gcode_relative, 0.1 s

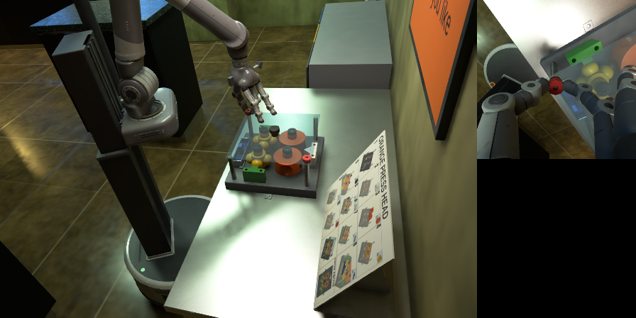R 445 -74 172, 4 -5 -100, 53 -85 6, 19, tips 0 -23 175, 30 103 173, 0 20 177, -30 95 176. Base. Camera 294 -1213 863, 5 77 -63, 97 -18 -14

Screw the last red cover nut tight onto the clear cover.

G91 G1 X0.3 Y0.1 Z0.1 A0.0 B0.0 C0.0 S5.4
M100 (thumb) 0.0 -10.6 4.0
M100 (index) 0.0 -1.8 0.5
M100 (middle) 0.0 15.5 7.0
